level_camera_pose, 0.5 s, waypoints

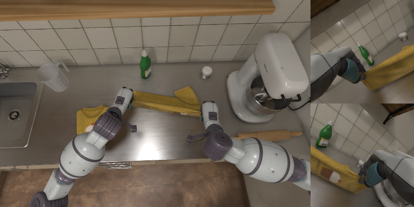R 238 795 310, 7 92 39, 14 -39 91, 0, tips 21 45 154, 29 65 155, 6 65 155. L -126 793 377, 7 92 39, -16 40 -90, 0, tips 21 -46 154, 28 -64 155, 7 -60 154. Camera 941, 0 91 41, 100 0 0
R559699327507592539514461591000t500500500i500500500m500500500 L468698344507592539484540410000t500500500i500500500m500500500

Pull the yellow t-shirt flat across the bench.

R556720306506595530516469594000t504533486i499478490m501489494 L464720322505595530483530406000t504466486i501523490m500509495
